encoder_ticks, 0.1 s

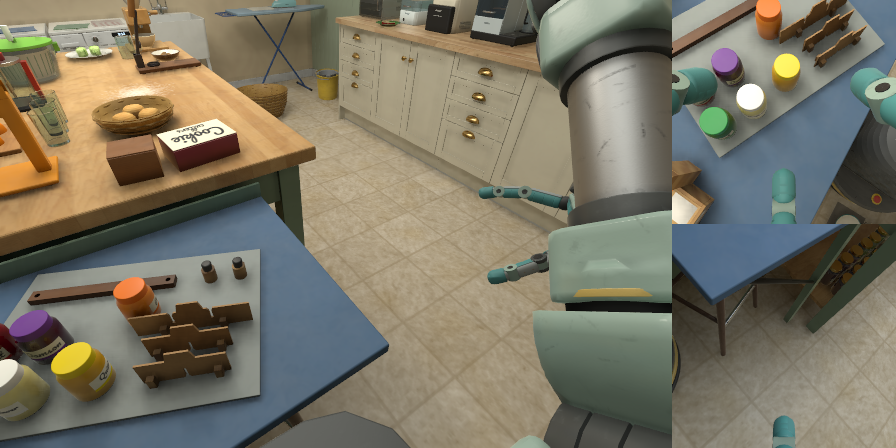R joints 132 26 99 126 24 129 54, 290 -434 199, 64 52 -57, 54 -83 -15, 142, tips 0 -82 147, 71 41 147, -71 41 147. L joints 65 57 -8 113 -124 136 -109, 430 294 325, 37 -60 -71, -49 -78 40, 90, tips 0 53 147, 46 -26 146, -46 -27 146. Torso joints 285. Base. Head -30 39. Camera 100 -41 531, 67 -39 -63, -50 -87 0
3546,2346,3180,3478,2325,3514,2666,142,0,-82,147,71,41,147,-71,41,147,2790,2691,1958,3329,639,3590,809,90,0,53,147,46,-26,146,-46,-27,146,285,0,0,2048,1708,2491

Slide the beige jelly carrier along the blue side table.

3546,2347,3180,3476,2325,3514,2666,142,0,-82,147,71,41,147,-71,41,147,2791,2690,1958,3330,638,3591,811,90,0,53,147,46,-26,147,-46,-27,146,285,5,13,2031,1708,2491
